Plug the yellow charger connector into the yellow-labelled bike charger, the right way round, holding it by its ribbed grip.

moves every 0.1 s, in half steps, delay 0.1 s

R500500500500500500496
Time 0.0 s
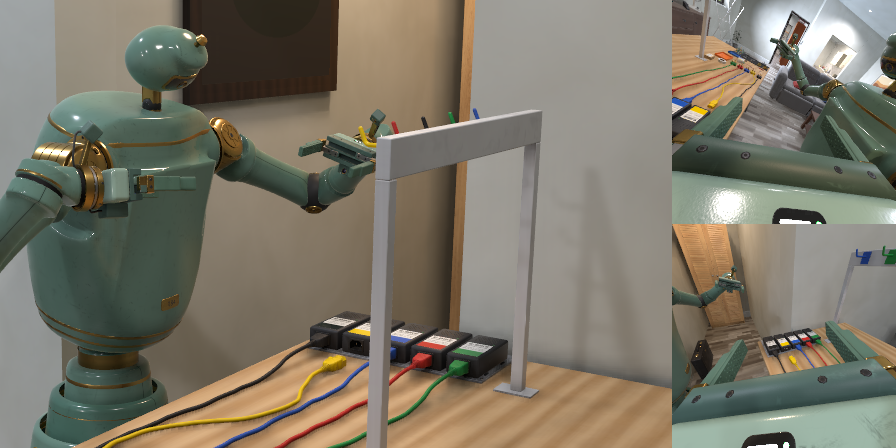C512 R440578678580507559559476423110e354618684 L498584803448507415417474549110e492616902

R509508504498500503500
R525524510493498510491 L499498502
R545540520485496517500 L499498502
R560554526482494521491
R569564531480494525500
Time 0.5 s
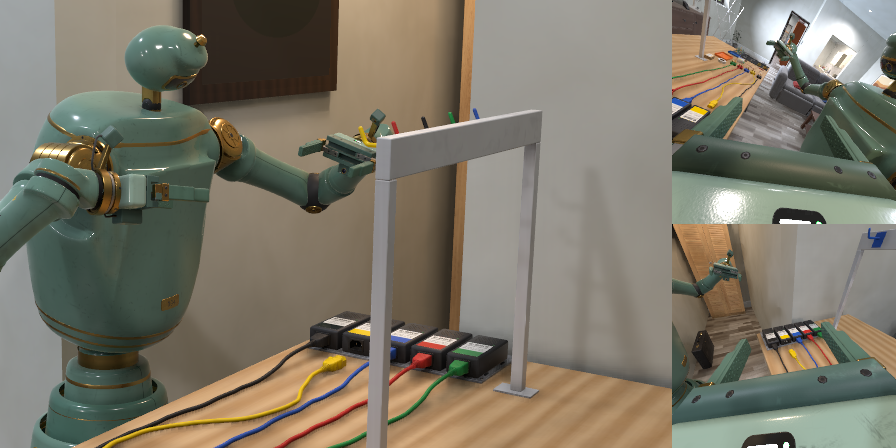C512 R449585682577520560563476426090e355613681 L497584803448507415417474549110e492616902

R575572532479494529492
R576574531478494531500e544452470
R576574528476494530492e569482476
R576572528477496528500e588508485
R576572531476496530492e597514492
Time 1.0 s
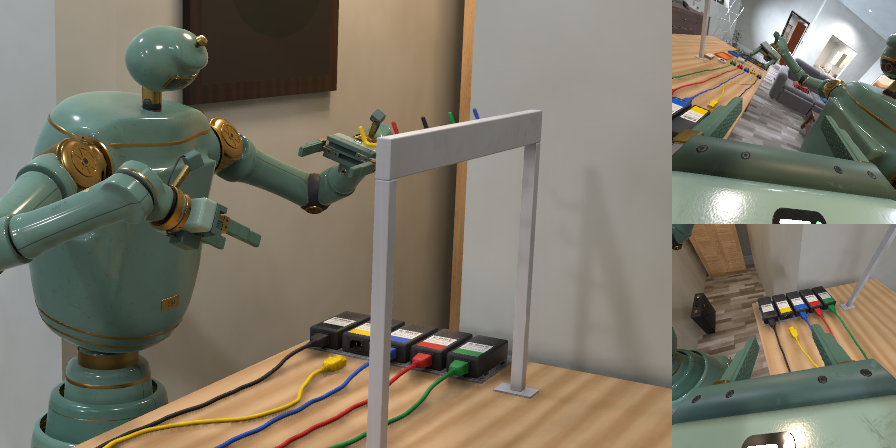C512 R469605690564550558573481435074e369605675 L498584803448507415417474549110e492616902

R575572532476494530500
R576572531476494530492
R576572531476494530500
R572570530476494530494
R569572531476494530500
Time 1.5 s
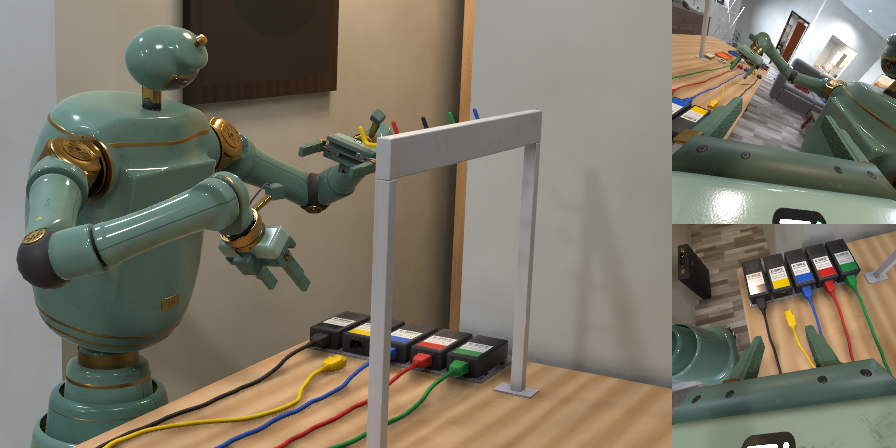C512 R488624697544576548581490443052e396607676 L498584803448507415417474549110e492616902

R566574531474496528496
R558572530476496527500
R546564526481496523500
R530552520484496518500
R517540515488498513500
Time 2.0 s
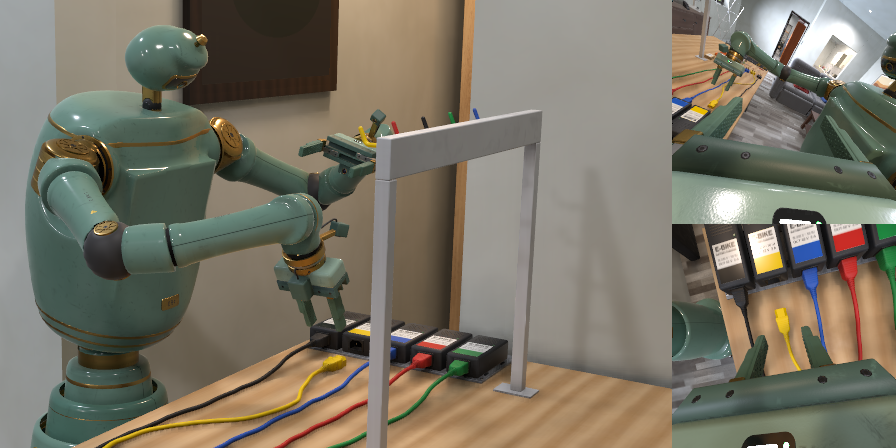C512 R502642704523591535585499448048e418604683 L498584803448507415417474549110e492616902

R507524510493498507500
R501510506
hold
R500500500
hold
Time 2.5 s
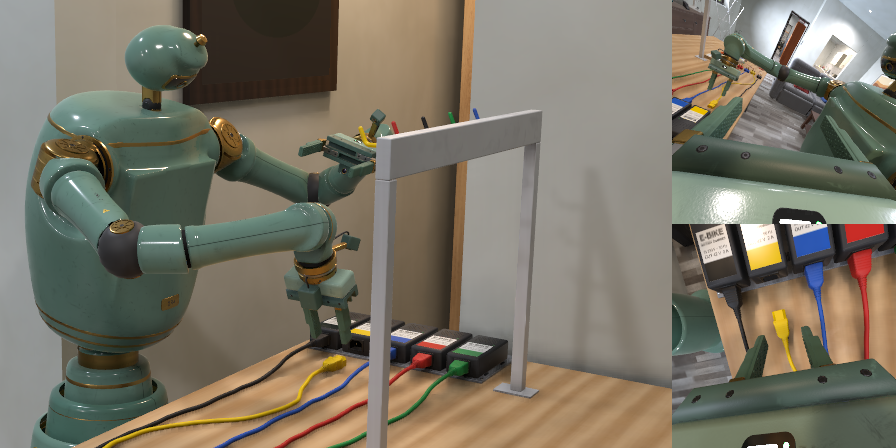C512 R503645705520593532586500449048e420605685 L498584803448507415417474549110e492616902

R499498502499500502497
R498508503496500502500
R498526506491500506500
R499542509487498508500
R499546509487498508500
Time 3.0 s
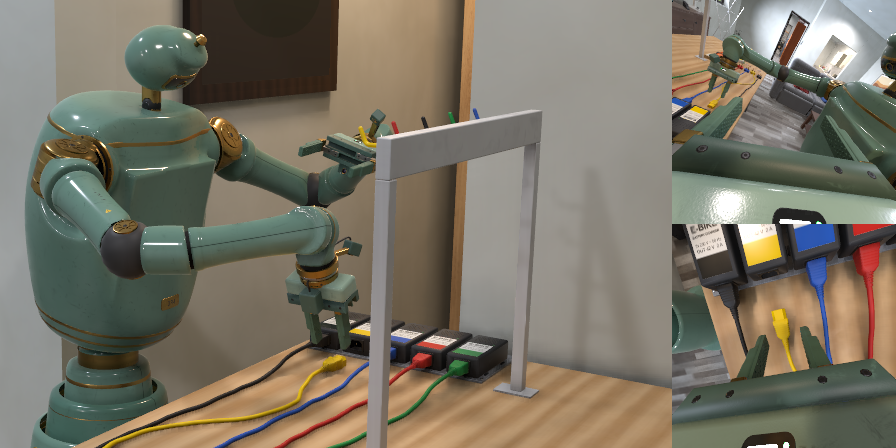C512 R503650706516595527586500449045e422605686 L498584803448507415417474549110e492616902

R496542505
R498532503496500502500
R500522500
R500514500
hold
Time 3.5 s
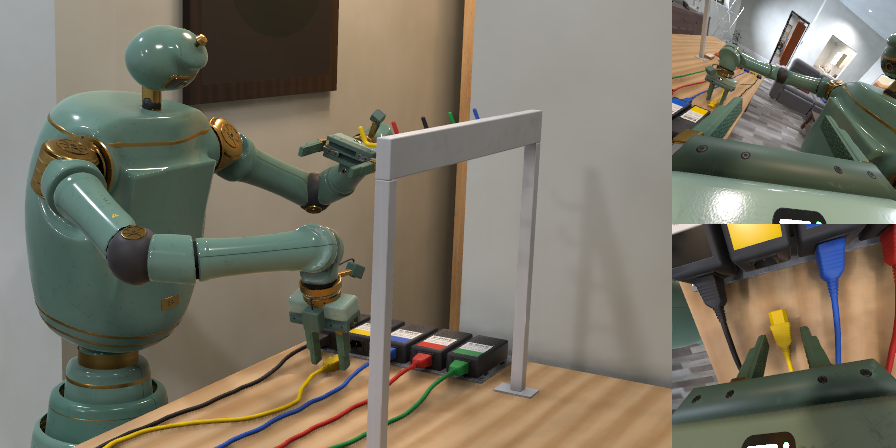C512 R503658707513596523586500449045e423608688 L498584803448507415417474549110e492616902

R497502500
R500500500500500500460
R500498500500500500460
R500498500500500500470
Re499508502
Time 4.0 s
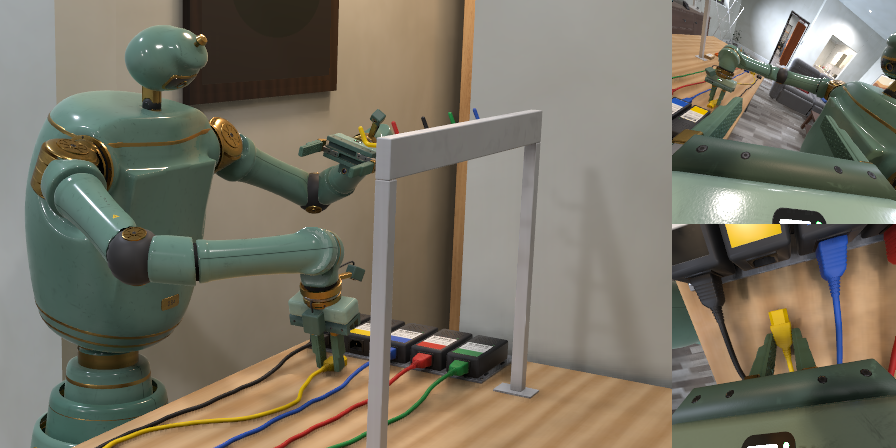C512 R503658707513596523586500449023e423608688 L498584803448507415417474549110e492616902

hold
R499498502
hold
hold
hold
R501488506
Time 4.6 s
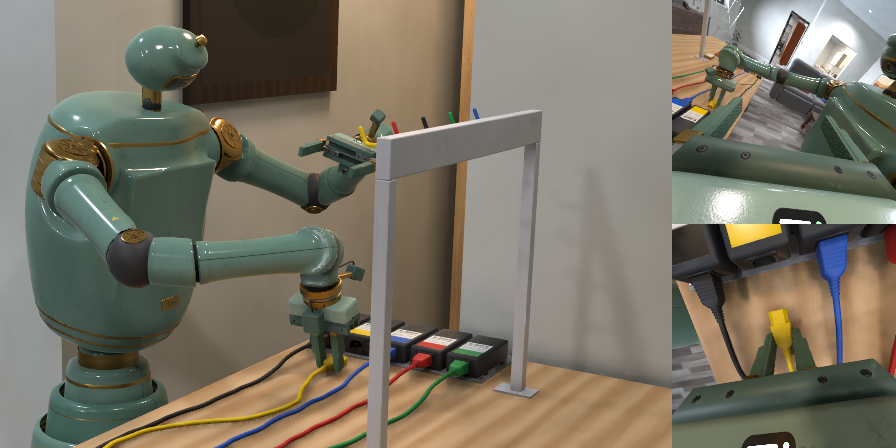C512 R503658707513596523586500449023e423609688 L498584803448507415417474549110e492616902

R506478512
R514478525
R520488537
R519496539
R516498532
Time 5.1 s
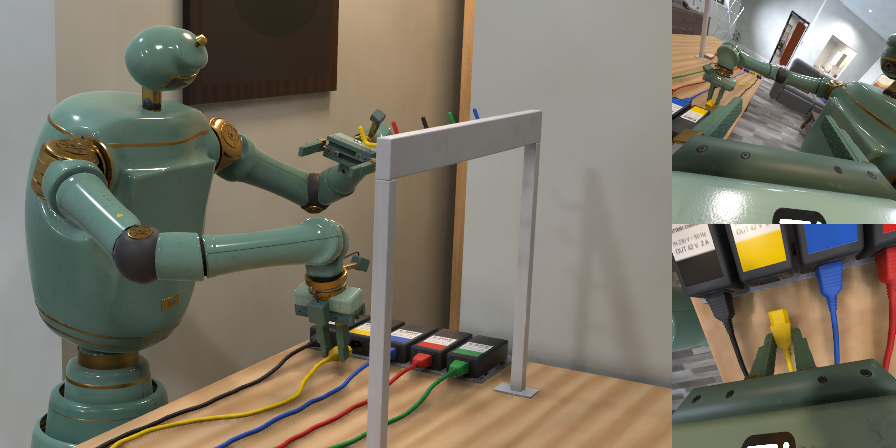C512 R506655712513596523586501449023e427607691 L498584803448507415417474549110e492616902

R511500523
R507500515
hold
hold
R500498500
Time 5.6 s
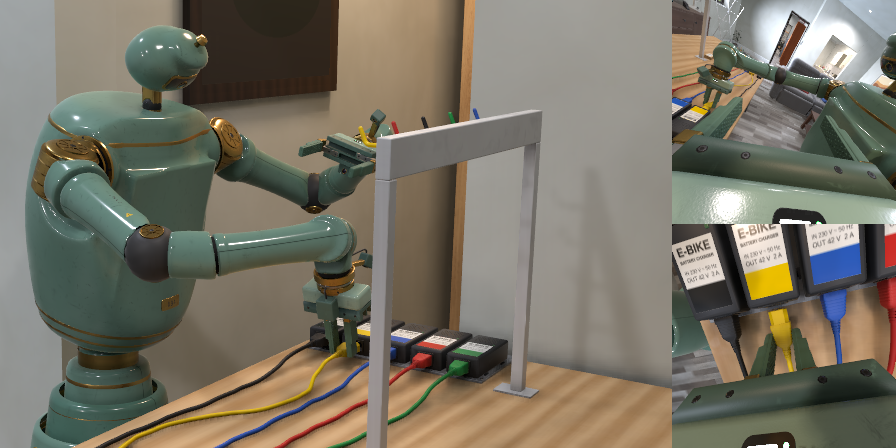C512 R508655716513596523586500449023e429608692 L498584803448507415417474549110e492616902

hold
hold
R501498506
R505498511
R508498516
R509498519
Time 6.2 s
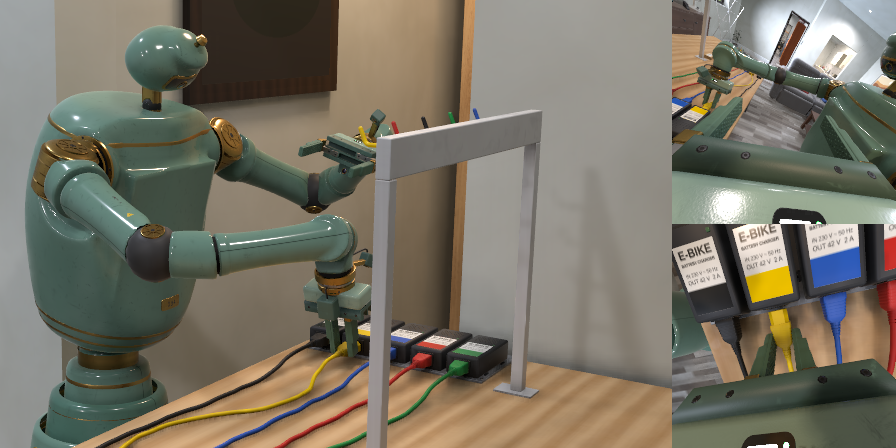C512 R509655718513596523586501449023e431607693 L498584803448507415417474549110e492616902

R511496523
R512498521
R511498523502500497500
R509498521 L500500503
R511498523505500496500 L500500503
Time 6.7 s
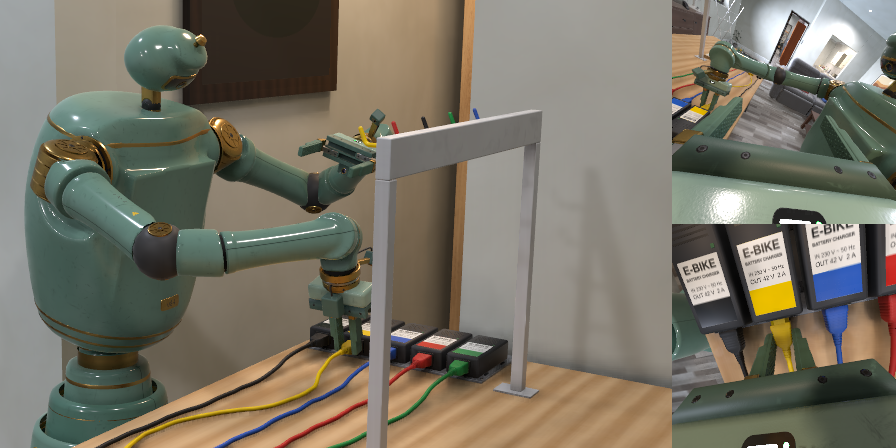C512 R510655720513597522586500449023e432607695 L497584803448507415417474549110e492616902

R511498525
R513498527
R513498527
R513498527
R510498524
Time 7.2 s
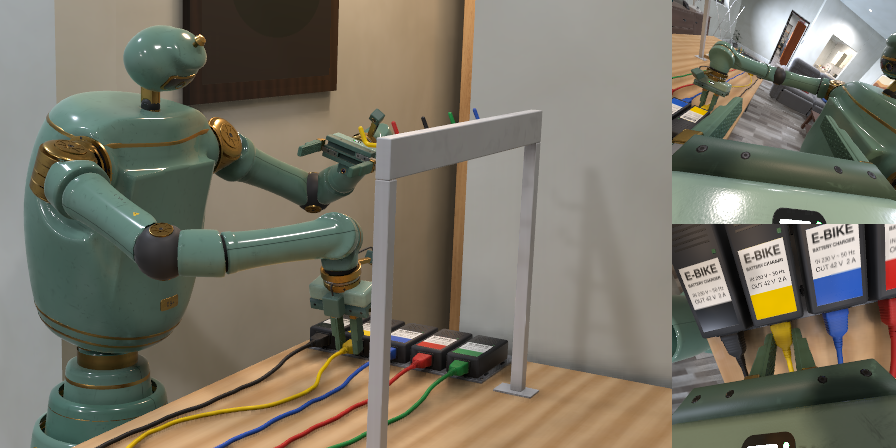C512 R511655721513597523586501449023e433607696 L497584803448507415417474549110e492616902

R511498525
R513498527
R511498525 L502500504
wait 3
R507498515
R500498503502500497500
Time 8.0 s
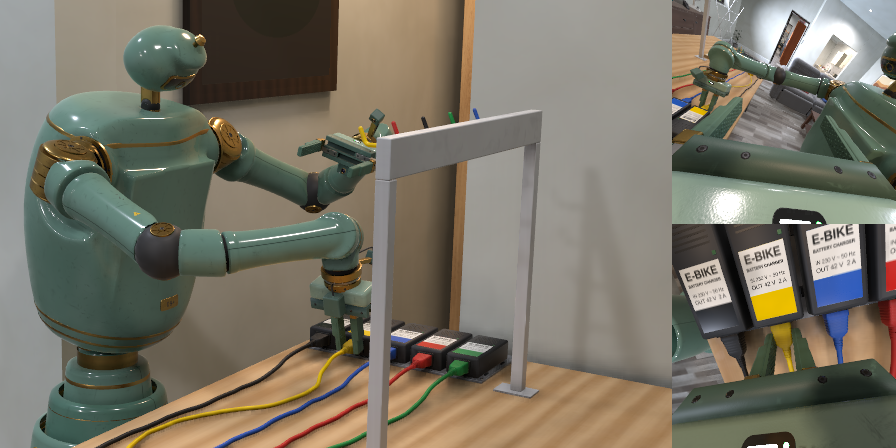C512 R511655721513597523586501449023e433607696 L497584802448507415417474549110e492616902

R498496499
R498496496
R498496496501500498500
R496496495 L497498500
hold
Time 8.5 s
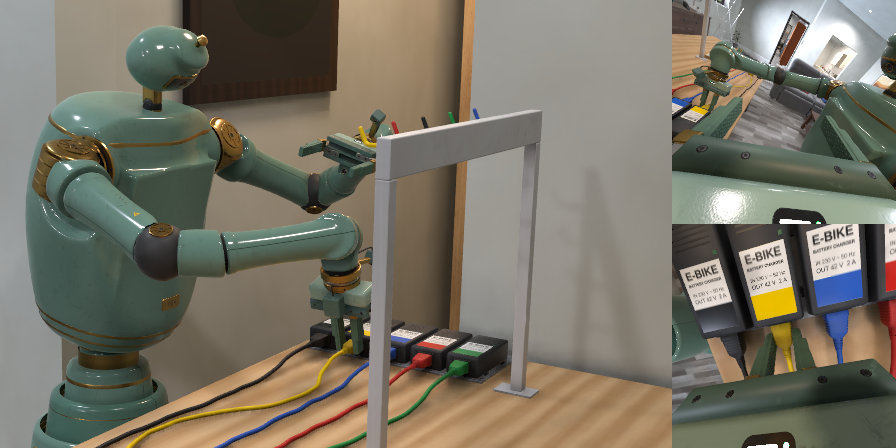C512 R511655721513596523586500449023e432608695 L498584803448507415417474549110e492616902

hold
R498498499
L498500499
hold
R497498500 L499498502
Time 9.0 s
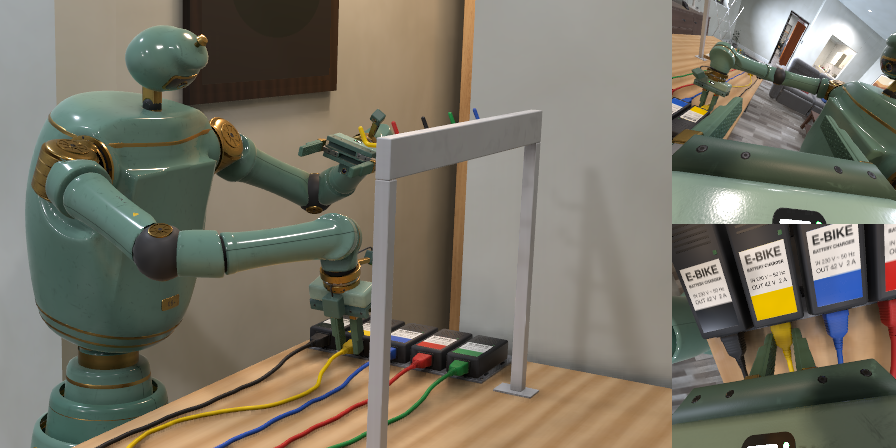C512 R511655721514596524586500449023e432608695 L498584803448507415417474549110e492616902

R498498499500500500500
hold
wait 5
R500498500
hold
R499498502500500500523
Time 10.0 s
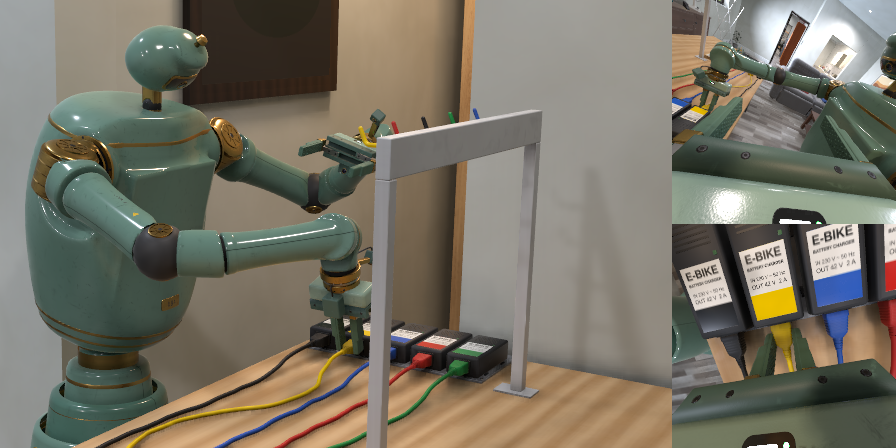C512 R511655721514596524586500449023e432608695 L498584803448507415417474549110e492616902

hold
hold
hold
R498490496
R492468487
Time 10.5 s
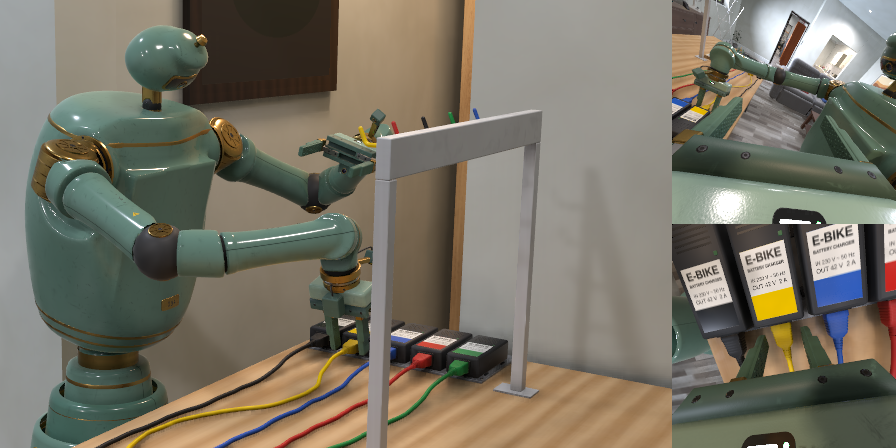C512 R511655721514596524586500449046e432607695 L498584803448507415417474549110e492616902

R488444479501500498500
R484424474506500495500
R483418473512500494500
R483422473512498494500
R486438478511498495500
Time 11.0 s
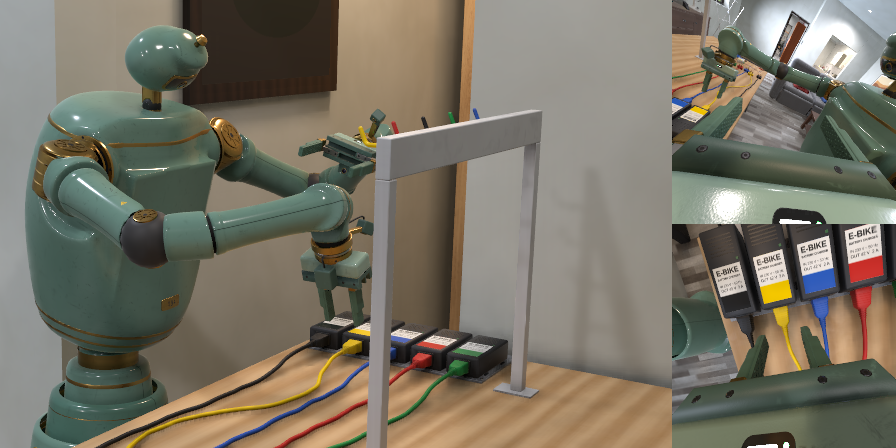C512 R507637715518594529586500449046e427599688 L498584803448507415417474549110e492616902

R491458486508500496500
R496476492
R498490496
R498496499
hold
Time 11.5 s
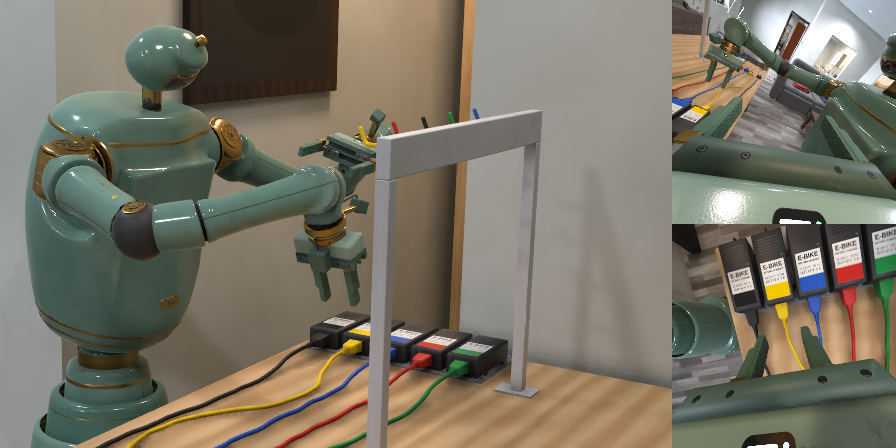C512 R506631713519592533586500449046e425597686 L498584803448507415417474549110e492616902

hold
hold
hold
hold
hold
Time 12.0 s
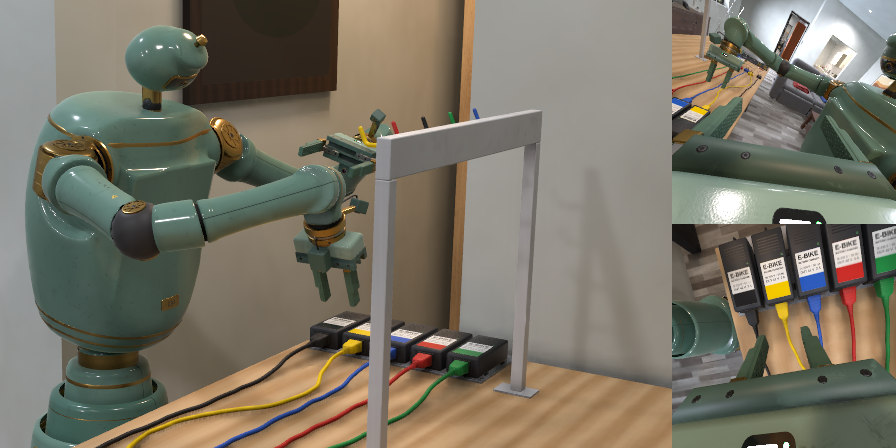C512 R506631713519592533586500449046e425597686 L498584803448507415417474549110e492616902

hold
hold
hold
hold
hold
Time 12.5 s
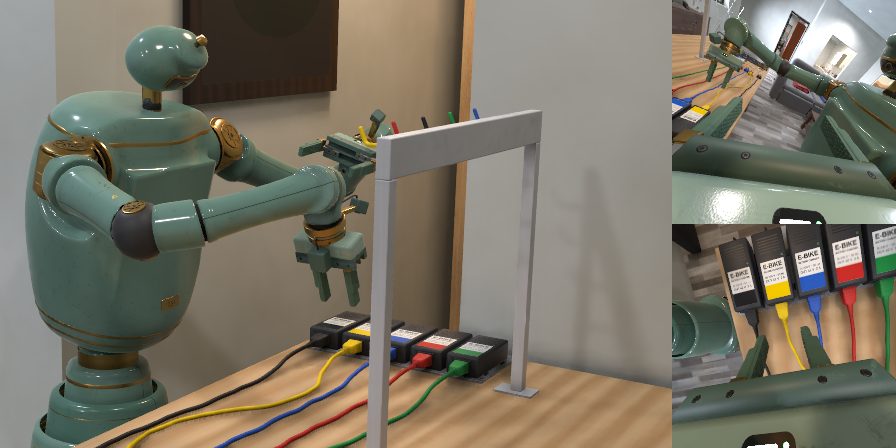C512 R506631713519592533586500449046e425597686 L498584803448507415417474549110e492616902

done
